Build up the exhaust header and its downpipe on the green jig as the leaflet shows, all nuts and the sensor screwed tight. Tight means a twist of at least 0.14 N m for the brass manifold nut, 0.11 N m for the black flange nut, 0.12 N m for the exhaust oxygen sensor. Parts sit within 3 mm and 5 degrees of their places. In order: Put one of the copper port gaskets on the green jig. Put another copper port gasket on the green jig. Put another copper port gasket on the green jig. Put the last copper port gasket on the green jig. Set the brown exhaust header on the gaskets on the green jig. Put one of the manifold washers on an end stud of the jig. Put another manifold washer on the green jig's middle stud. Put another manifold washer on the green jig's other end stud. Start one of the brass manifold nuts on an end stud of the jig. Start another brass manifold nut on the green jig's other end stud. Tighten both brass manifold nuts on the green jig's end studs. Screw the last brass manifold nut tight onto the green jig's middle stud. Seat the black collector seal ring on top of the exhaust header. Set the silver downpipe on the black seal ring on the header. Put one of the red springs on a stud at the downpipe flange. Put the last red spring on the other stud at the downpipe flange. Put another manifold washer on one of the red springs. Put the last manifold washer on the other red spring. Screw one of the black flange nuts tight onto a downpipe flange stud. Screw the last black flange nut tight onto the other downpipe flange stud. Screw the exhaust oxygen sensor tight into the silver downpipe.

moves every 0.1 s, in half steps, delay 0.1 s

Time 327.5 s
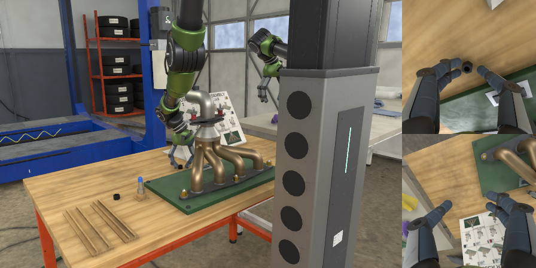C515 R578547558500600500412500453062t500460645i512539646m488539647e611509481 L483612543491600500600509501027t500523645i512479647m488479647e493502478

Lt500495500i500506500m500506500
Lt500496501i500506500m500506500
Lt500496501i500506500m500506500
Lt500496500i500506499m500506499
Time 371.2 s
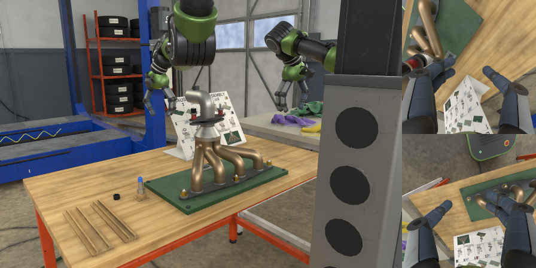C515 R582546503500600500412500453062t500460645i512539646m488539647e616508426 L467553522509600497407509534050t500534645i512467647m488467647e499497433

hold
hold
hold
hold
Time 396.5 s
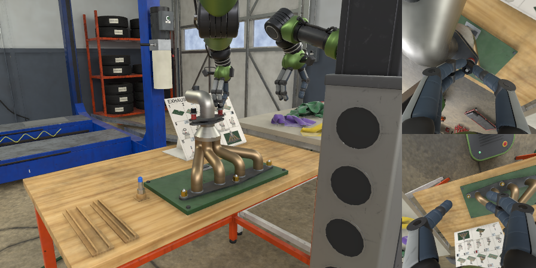C515 R582537504500600500412500453062t500460645i512539646m488539647e615499427 L523548535490598482546520586010t500513645i512487646m488486646e515480444

L503498490501650498500t500488495i500509497m500510497
L501498488501656498500t500486494i500510496m500511496
L499498489499660494500t500485494
L499498489499660492500
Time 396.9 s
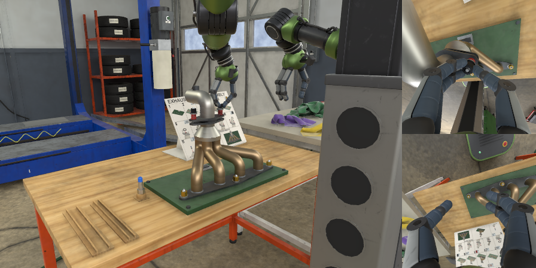C515 R582537504500600500412499453062t500460645i512539646m488539647e615499427 L523548534479598496595521523009t500514645i512488646m488487646e514478446

L496498489497660490500
L495498491496660492500
L493498489495660496500
L492498491497660498500
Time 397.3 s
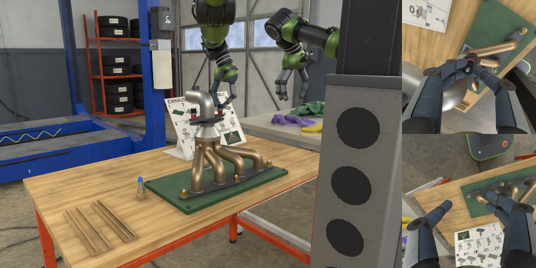C515 R582537504500600500412500453062t500460645i512539646m488539647e615499427 L523548534486598511581518443009t500514645i512488646m488487646e514472452

L492498491497660500500
L491498493497658500500
L491498493499648502500
L491498495499628502500
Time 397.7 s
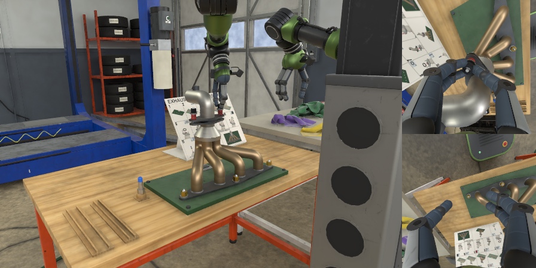C515 R582537504500600500412500453062t500460645i512539646m488539647e615499427 L522548533499598517511517402009t500514645i512488646m488487646e516465458

L492498494498590503500
hold
hold
hold
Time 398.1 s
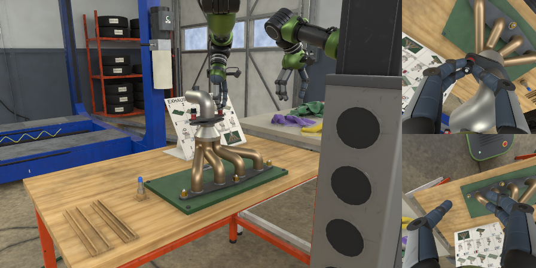C515 R582537504500600500412499453062t500460645i512539646m488539647e615499427 L522548533507599515465516408009t500513644i512487646m488487646e518464459

hold
hold
L498498496500500500500t500490496i500509497m500508497
Lt500497499i500503499m500503499
Lt500501500i500499500m500499500
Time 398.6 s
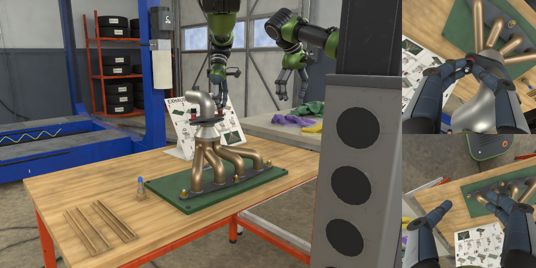C515 R582537504500600500412500453062t500460645i512539646m488539647e615499427 L522548533507599515463516409009t500513645i512487646m488486646e518464459

L498496496502500501500t500502500i500498500m500498500
Lt500503500i500497500m500497500
L498496496502496501500t500504500i500496500m500496500
L500490497500470500500
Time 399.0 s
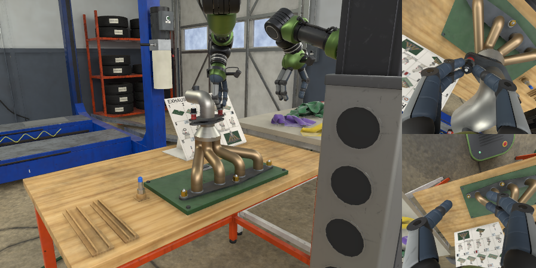C515 R582537504500600500412500453062t500460645i512539646m488539647e615499427 L522548533506599515463516409014t500515645i512484647m488484646e518464458

L502486497500438500500m500497500
L504484498500402500500i500499499m500499500
L505490497500378500500
L505494497500364500500t500501500i500499500
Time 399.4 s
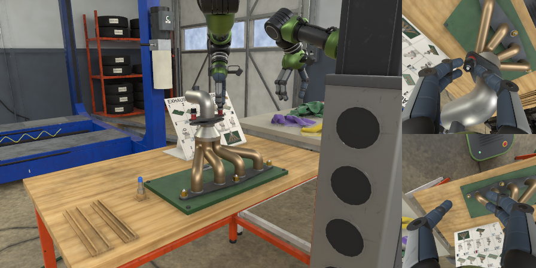C515 R582537504500600500412500453062t500460645i512539646m488539647e615499427 L522546533501599517494517402020t500518645i512481646m488481646e517464458

L505498497500358497500t500502500
L504496498500356497500
L504498498501356498500
L504498498502356501500
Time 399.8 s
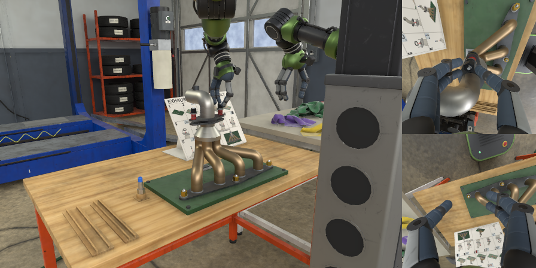C515 R582537504500600500412499453062t500460645i512539646m488539647e615499427 L523546534489599513563517424022t500520645i512480647m488481646e515468456

L504498498502356504500
L504498501502356504500
L503498502502356504500t500501500
L500498503502356501500
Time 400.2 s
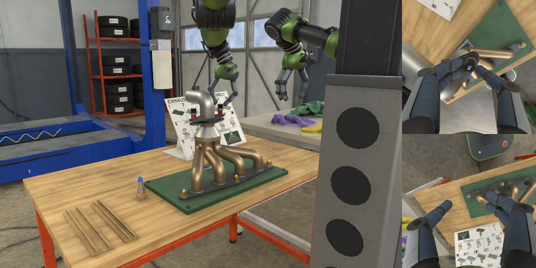C515 R582537504500600500412500453062t500460645i512539646m488539647e615499427 L523546534480598502597520489023t500520645i512480647m488481646e514475450

L499500502500356500500m500499500
L499502502501356498500
L499506502503358500500
L499508502503368500500
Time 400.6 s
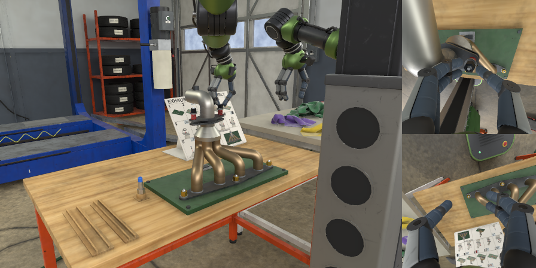C515 R582537504500600500412500453062t500460645i512539646m488539647e615499427 L523546535484598487577521560023t500521645i512481646m488480646e514479446

L497510500503386500500
L497508500503420500500i500498500
hold
hold
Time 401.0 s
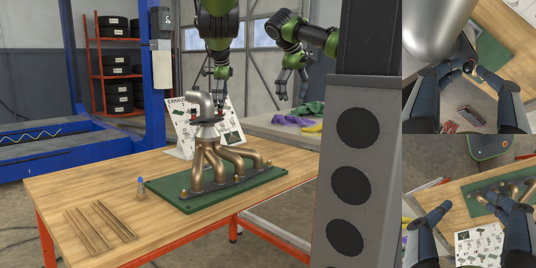C515 R582537504500600500412500453062t500460645i512539646m488539647e615499427 L522548535494598481532520593024t500521645i512481646m488480646e515481443

hold
hold
hold
L501498496499510502500t500497500i500504500m500504500
L501498496499518502500t500496500
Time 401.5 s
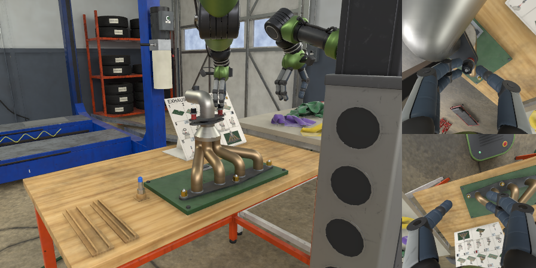C515 R582537504500600500412500453062t500460645i512539646m488539647e615499427 L523548535494598481527520594024t500521645i512480646m488480646e515481443

Li500504500m500504500
Lt500496500i500504500m500504500
Lt500496500i500499500m500505500
Li500499500m500499500
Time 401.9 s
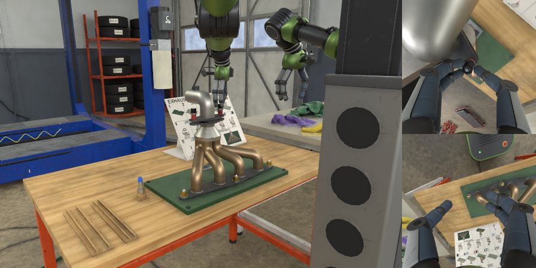C515 R582537504500600500412500453062t500460645i512539646m488539647e615499427 L523548535492598481534520592017t500517645i512483646m488484646e516481443

Lm500499500
L500498497500506500500t500496498i500506498m500505498
L501498496500534500500t500490496i500510497m500510497
L502498494500568500500t500486493i500514495m500514495
L503498492500606500500t500491496i500507498m500508497
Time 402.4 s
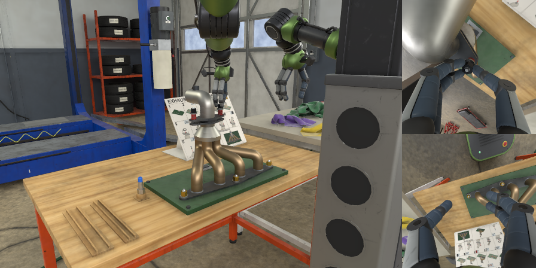C515 R582537504500600500412499453062t500460645i512539646m488539647e615499427 L523548535491598481538521590011t500514645i512485646m488486646e515481443

L503498492500632500500
L503496490501650498500t500489496i500507498m500508497
L503496490500658497500t500487495m500509497
L500498490499660494500t500486494i500509497m500510496
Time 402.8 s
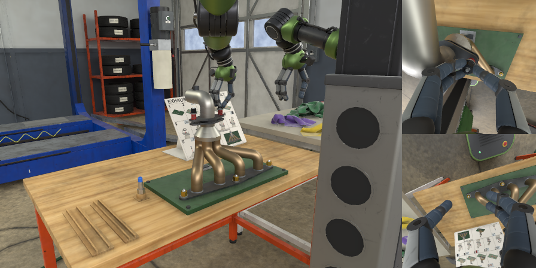C515 R582537504500600500412499453062t500460645i512539646m488539647e615499427 L523548535483598488577521560010t500514644i512487646m488487646e515479445

L499498489499660492500
L496498489497660490500
L495498491496660492500
L495498491495660496500
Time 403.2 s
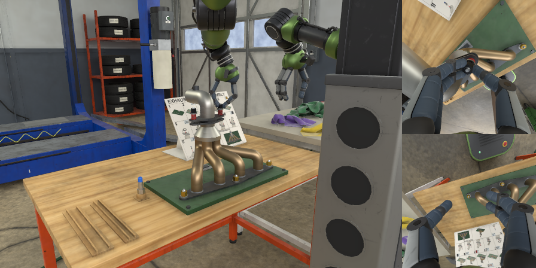C515 R582537504500600500412500453062t500460645i512539646m488539647e615499427 L523548534481598504596520482009t500514644i512487646m488488646e514474450

L493498492497660498500
L493498492497660500500
L491498493497658500500
L492498494499646502500
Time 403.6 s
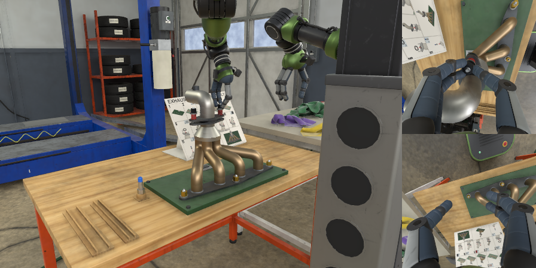C515 R582537504500600500412500453062t500460645i512539646m488539647e615499427 L523548533494598517541518410009t500514644i512488646m488488646e515466457

L492496494498628503500
L494496495498590503500
hold
Lt500491497i500505498m500506498
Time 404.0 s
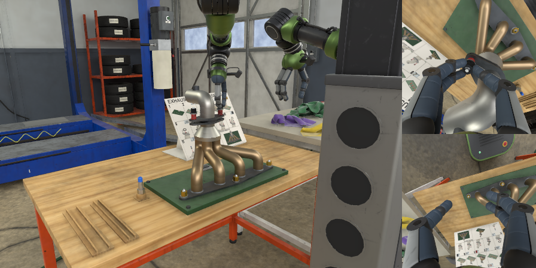C515 R582537504500600500412500453062t500460645i512539646m488539647e615499427 L522548533506598516472517406009t500513644i512487646m488488646e517464458

Li500506498m500507498
Lt500491496
Lt500489495i500508497m500509497
L498498496t500491496i500507497m500507497
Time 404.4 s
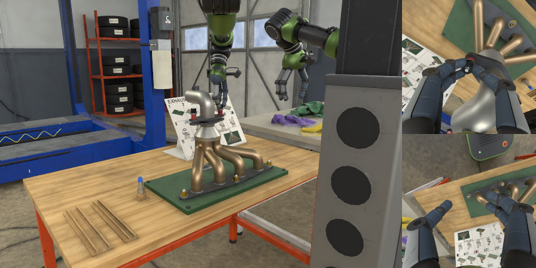C515 R582537504500600500412500453062t500460645i512539646m488539647e615499427 L522548533506599515464516408009t500513644i512486646m488487646e518464458

Lt500497499i500502499m500503499
L498498496500502500500t500501500i500499500m500499500
Lt500503500i500498500m500498500
Lt500504500i500497500m500497500
Lt500504500i500497500m500496500
L501496496500494500500i500497500
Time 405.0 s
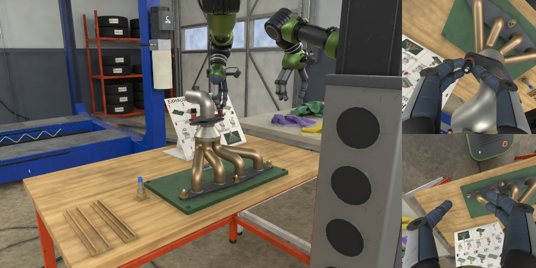C515 R582537504500600500412500453062t500460645i512539646m488539647e615499427 L522548533506599515463516409016t500516644i512483647m488484646e518464458

L501490496500466500500m500497500
L504484495501430498500m500499500
L505484497501392498500m500499500
L505490497500364500500t500501501
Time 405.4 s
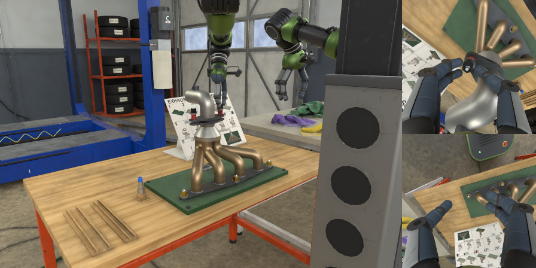C515 R582537504500600500412499453062t500460645i512539646m488539647e615499427 L522547533503599516482517403020t500518644i512481647m488481647e517464458

L507494498500350500500t500502501
L504496498498342499500
L506498499500340500500
L506498499500338500500t500501500
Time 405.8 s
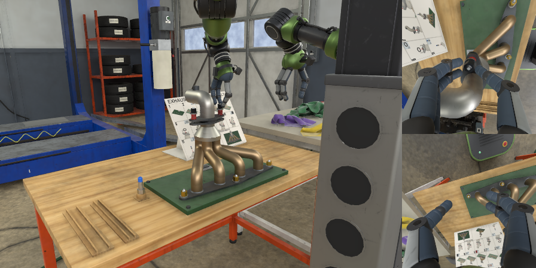C515 R582537504500600500412500453062t500460645i512539646m488539647e615499427 L522546534492598516547518413022t500520645i512481647m488481647e515467456

L506498499502338501500
L504496501502338504500
L502496501502338504500
L502498501500338503500
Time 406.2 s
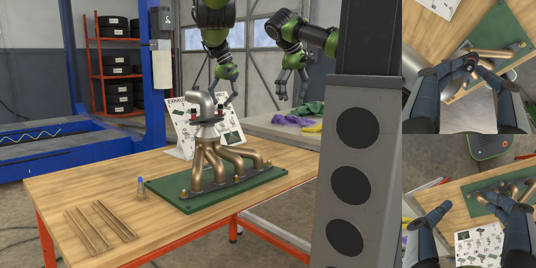C515 R582537504500600500412499453062t500460645i512539646m488539647e615499427 L523546534481598504596519479023t500521645i512481647m488481647e514474450

L499502502502338501500m500499500
L498506503503340500500
L498510503503352500500
L499510502503372500500
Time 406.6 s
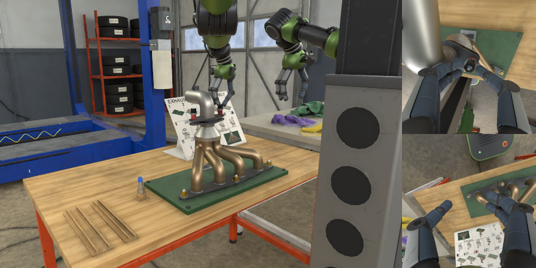C515 R582537504500600500412499453062t500460645i512539646m488539647e615499427 L523546535484598485571521567023t500521645i512482646m488480646e514479445

L498510499503412500500i500497500
L498504499503450500500
Li500499500
hold
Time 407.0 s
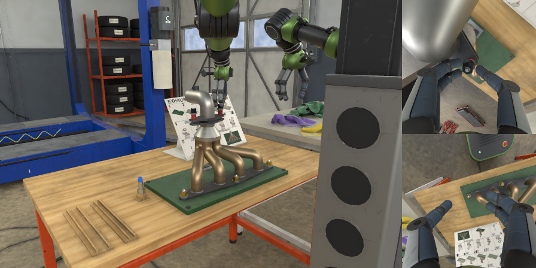C515 R582537504500600500412500453062t500460645i512539646m488539647e615499427 L523548535493598481534521592024t500521645i512480646m488480647e515481443

hold
hold
L501498498502502501500t500496500i500503500m500504500
Li500504500m500505500
Lt500496500i500504500
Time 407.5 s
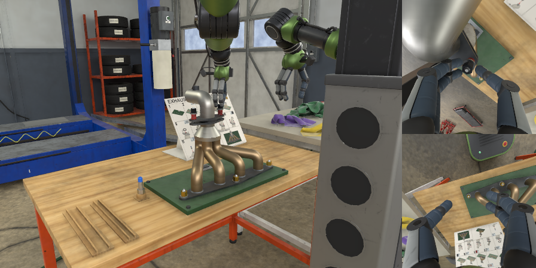C515 R582537504500600500412500453062t500460645i512539646m488539647e615499427 L523548535493598481532520593021t500519645i512481646m488482647e515481443

Lt500496500i500504500m500505500
Lt500496500i500501500m500499500
L500500497t500496500i500499500m500499500
Lt500500499i500501500m500502499
L501500496500506500500t500495498i500506498m500508498
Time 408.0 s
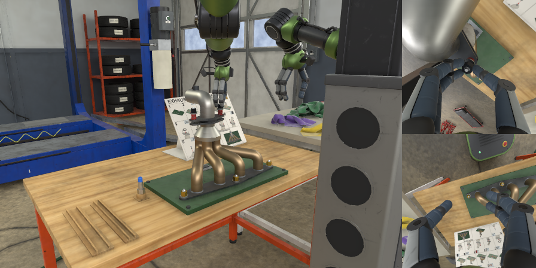C515 R582537504500600500412500453062t500460645i512539646m488539647e615499427 L523548535493598481532520593014t500514645i512483647m488483647e516481443

L501498496500532500500t500490495i500511496m500512496
L502498494500568500500t500486494i500513495m500514495
L503498492500606500500
L503498492500634500500m500511496
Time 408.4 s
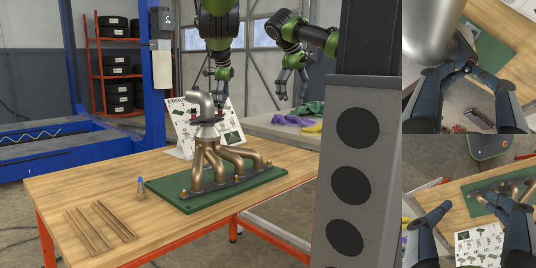C515 R582537504500600500412500453062t500460645i512539646m488539647e615499427 L523548535489598483549520585009t500513644i512486646m488487646e515481443

L503498490501650498500
L502498491500658497500t500486494
L500498490499662494500
L497498490499662492500
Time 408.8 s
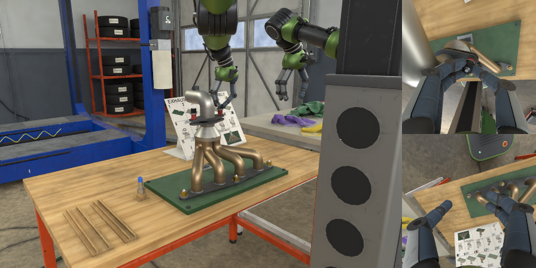C515 R582537504500600500412499453062t500460645i512539646m488539647e615499427 L523548534480598493591521536009t500513644i512486646m488488646e514479446

L497498490497662490500
L495498491496662492500
L493498492497662495500
L493498492497662498500
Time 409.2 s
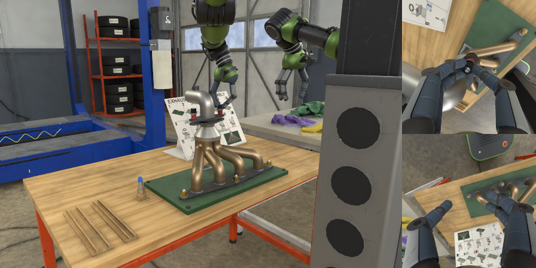C515 R582537504500600500412500453062t500460645i512539646m488539647e615499427 L523548534486598511581518445009t500513644i512487645m488488646e514472452

L492498494497662500500
L492498494499660502500i500508497
L492498497499650502500
L492498497499630502500
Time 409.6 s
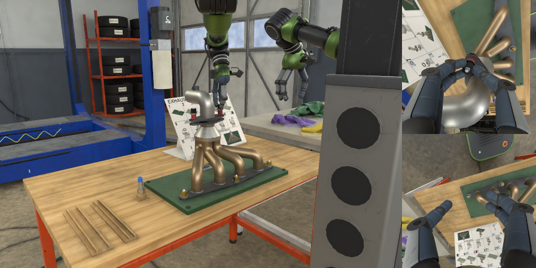C515 R582537504500600500412500453062t500460645i512539646m488539647e615499427 L522548533497598517522517404009t500513644i512487645m488488646e516464458

L495498496498590503500
L497498495498552503500
L498498496
hold
